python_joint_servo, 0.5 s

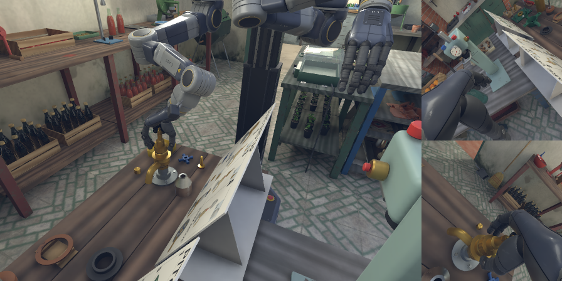R joints 13 77 -91 69 52 -111 134, 543 -138 127, 0 1 -100, 17 -99 -1, 45, tips 15 17 124, 23 77 126, 6 77 126, -10 40 66, -22 39 59. L joints -37 105 60 115 -79 -103 -75, 422 293 374, 0 0 -100, -100 0 0, 96, tips 15 12 123, 21 -106 124, 4 -106 125, -13 -107 122, -28 -104 102. Torso joints 616. Base. Camera 1022 224 546, -76 -32 -56, -41 91 4
right.servo_j([0.220, 1.345, -1.584, 1.211, 0.914, -1.943, 2.336])
right.gripper.move(0.045)
right.move_thumb(0.015, 0.017, 0.124)
right.move_index(0.023, 0.077, 0.126)
right.move_middle(0.006, 0.077, 0.126)
right.move_ring(-0.010, 0.040, 0.066)
right.move_little(-0.022, 0.039, 0.059)
left.servo_j([-0.639, 1.824, 1.054, 1.999, -1.375, -1.800, -1.316])
left.gripper.move(0.096)
left.move_thumb(0.015, 0.012, 0.123)
left.move_index(0.021, -0.106, 0.124)
left.move_middle(0.004, -0.106, 0.125)
left.move_ring(-0.013, -0.107, 0.122)
left.move_little(-0.028, -0.104, 0.102)
torso.move(0.616)
base.move(0.000, 0.000, 0.000)

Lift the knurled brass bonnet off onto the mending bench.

right.servo_j([0.108, 1.417, -1.654, 0.956, 1.184, -1.987, 2.621])
right.gripper.move(0.046)
right.move_thumb(0.015, 0.016, 0.124)
right.move_little(-0.021, 0.039, 0.059)
left.servo_j([-0.638, 1.825, 1.055, 2.000, -1.375, -1.800, -1.317])
